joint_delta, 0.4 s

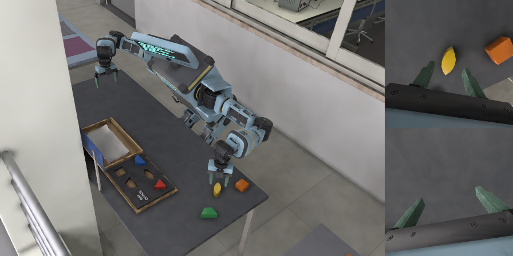R joints 138 72 -85 124 -76 102 -35, 410 -330 922, 0 1 -100, -100 0 0, 110. L joints 132 101 -87 99 89 -100 -140, 351 627 868, 0 1 -100, -67 75 1, 59. Torso joints 290. Base. Camera 1217 1393 2153, -51 -57 -64, -78 62 6

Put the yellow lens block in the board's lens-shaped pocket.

R500500500500500500500501 L462506461506495576496500 B500500500
